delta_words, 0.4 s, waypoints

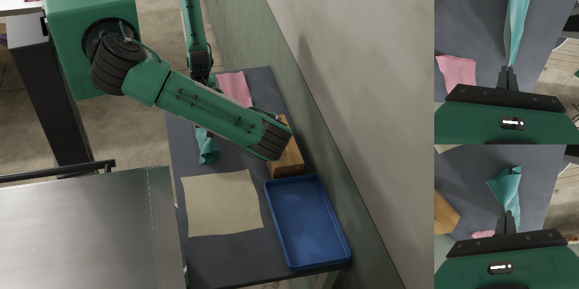R -32 1160 1082, -4 97 24, -99 0 -17, 2. L -68 1161 1229, 0 100 1, -99 0 -16, 2. Base. Camera 2126, 0 75 66, 100 0 0

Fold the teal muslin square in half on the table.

R right 29 down 27 away 5 close 2 L right 29 down 28 away 6 tipaway 0 close 2 B500500500
